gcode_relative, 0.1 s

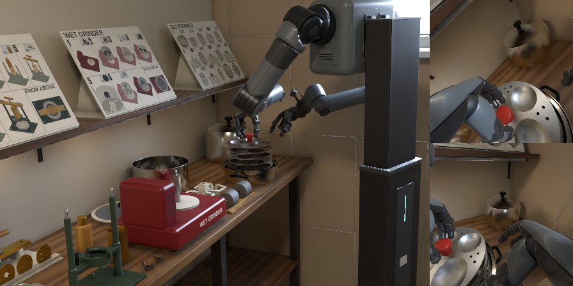R 451 -76 979, 18 54 -82, 91 -41 -7, 41, tips 18 3 123, 27 87 125, 6 35 76, -13 40 67. L 492 54 987, -14 -2 -99, -98 -15 14, 46, tips 17 -15 124, 26 -78 125, 6 -78 125, -13 -40 66. Base. Camera -1095 1672 1473, 72 -65 -22, -68 -74 -4

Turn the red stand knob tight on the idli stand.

T2 G91 G1 X-0.1 Y0.3 Z0.4 A0.0 B-0.1 C2.5 S46.1
